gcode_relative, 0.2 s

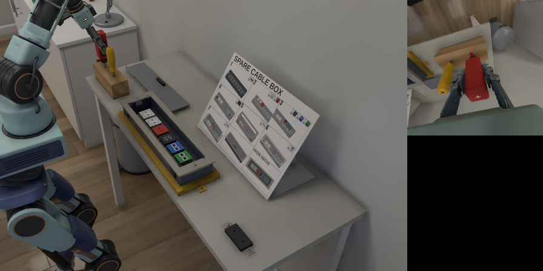R 393 436 167, 35 0 -94, -2 100 -1, 41. Base. Camera -25 -1100 974, 39 67 -64, 87 -50 0

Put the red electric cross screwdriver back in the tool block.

G91 G1 X0.4 Y-1.1 Z-0.2 A-0.1 B-0.2 C0.0 S60.4
